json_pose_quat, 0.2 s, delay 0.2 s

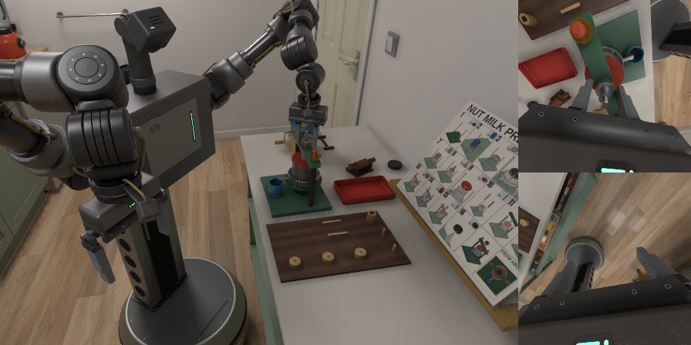R 423 -386 344, 0 0 -100, 0 -100 0, 110. L 413 293 215, 0 0 -100, -99 -17 0, 41. Base. Camera 810 -619 768, -44 70 -56, 85 53 -2
{"right": {"position": [0.423, -0.386, 0.344], "rotation": [0.000, 1.000, 0.000, 0.000], "gripper": 0.110}, "left": {"position": [0.413, 0.293, 0.215], "rotation": [0.000, -0.765, 0.644, 0.001], "gripper": 0.041}, "base": [0.000, 0.000, 0.000]}

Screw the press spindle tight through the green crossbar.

{"left": {"position": [0.413, 0.293, 0.214], "rotation": [0.000, -0.971, 0.237, 0.001]}}
